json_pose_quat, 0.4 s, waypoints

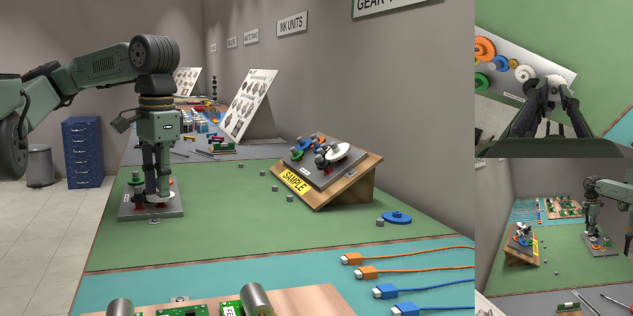R 489 91 876, -1 0 -100, 42 -91 0, 21. Base. Camera 484 -638 1102, 21 95 -23, 98 -21 0
{"arm": {"position": [0.489, 0.091, 0.876], "rotation": [0.001, 0.977, 0.213, -0.003], "gripper": 0.021}, "base": [0.000, 0.000, 0.000]}

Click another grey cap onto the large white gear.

{"arm": {"position": [0.528, 0.077, 0.908], "rotation": [0.002, 0.976, 0.217, -0.003], "gripper": 0.024}}
